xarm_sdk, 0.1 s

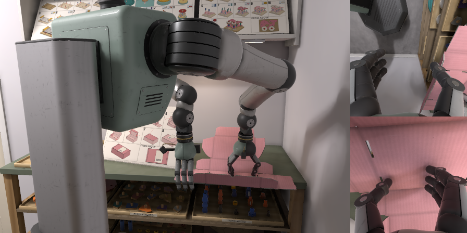R 618 -104 21, 7 7 -99, -46 89 3, 70, tips 0 -45 145, 23 43 146, 0 43 146, -23 43 146. L 350 -12 64, 3 -6 -100, 90 45 0, 94, tips 0 56 145, 23 -55 147, 0 -55 147, -23 -55 147. Base. Camera -431 -592 508, 76 62 -21, 63 -78 -2
right.set_servo_cartesian([617.6, -104.2, 21.4, 178.1, 5.5, -152.9])
right.set_gripper_position(470)
right.move_thumb(0.0, -44.6, 144.5)
right.move_index(23.0, 43.0, 146.5)
right.move_middle(0.0, 42.9, 146.2)
right.move_ring(-23.0, 42.8, 146.2)
left.set_servo_cartesian([350.4, -12.2, 64.0, -179.9, 4.0, 116.5])
left.set_gripper_position(633)
left.move_thumb(0.0, 56.1, 145.2)
left.move_index(23.0, -55.4, 146.9)
left.move_middle(0.0, -55.4, 146.7)
left.move_ring(-23.0, -55.5, 146.7)
base.move(0.0, 0.0, 0.0)

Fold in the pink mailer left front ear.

right.set_servo_cartesian([614.4, -106.1, 13.3, 178.9, 5.4, -152.4])
right.set_gripper_position(471)
right.move_thumb(0.0, -44.1, 145.3)
right.move_index(23.0, 43.1, 147.5)
right.move_middle(0.0, 43.2, 146.2)
right.move_ring(-23.0, 43.1, 146.2)
left.set_servo_cartesian([354.9, -13.9, 38.8, -179.9, 4.0, 116.4])
left.set_gripper_position(776)
left.move_thumb(0.0, 68.1, 145.2)
left.move_index(23.0, -66.9, 146.9)
left.move_middle(0.0, -67.0, 146.7)
left.move_ring(-23.0, -67.0, 146.7)
base.move(-0.2, -0.1, 0.0)
